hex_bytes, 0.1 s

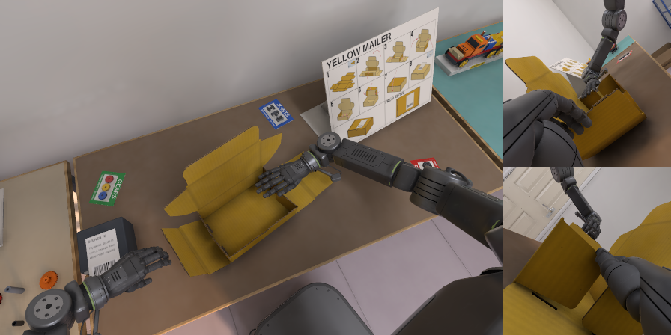R 58 778 317, -51 78 -36, -68 -62 -37, 22, tips 38 90 62, 22 119 84, 3 129 85, -15 122 82, -33 104 70. L -235 677 89, 36 90 24, -69 43 -58, 54, tips 13 -6 104, 18 -72 105, 4 -72 105, -11 -73 102, -23 -74 92. Base. Camera 793, -2 89 46, 100 3 0

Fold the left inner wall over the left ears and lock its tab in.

800800800800800800AF980C7F67FC80080080080080080080080080080080080080678488587F7FA80A58A800800800800800800800800800800800800800800800800800800
